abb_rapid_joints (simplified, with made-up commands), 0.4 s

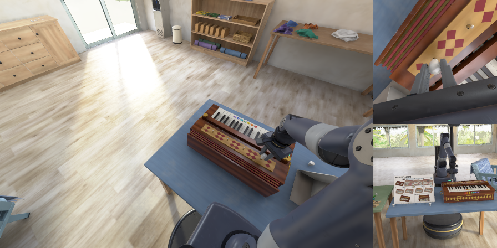R joints -12 28 99 0 52 41, 447 81 192, 0 0 -100, 49 87 0, 22. Torso joints 495. Base. Camera 1 200 775, 50 38 -78, 61 -79 0
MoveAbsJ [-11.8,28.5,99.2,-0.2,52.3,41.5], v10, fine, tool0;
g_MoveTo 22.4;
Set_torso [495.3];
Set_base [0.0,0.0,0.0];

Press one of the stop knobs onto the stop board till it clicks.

MoveAbsJ [-11.7,29.7,99.7,-0.1,50.6,41.4], v30, fine, tool0;
g_MoveTo 0.8;
Set_base [-0.1,0.1,0.0];
